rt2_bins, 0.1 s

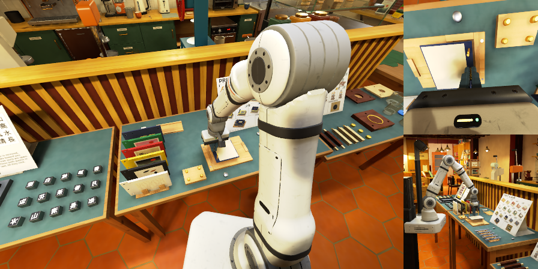R 446 174 57, 0 0 -100, -43 90 0, 4. Base. Head 9 49. Camera 1 162 667, 65 10 -75, 16 -99 0

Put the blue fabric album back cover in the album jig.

0 128 128 124 128 128 128 245 128 128 128 128 128
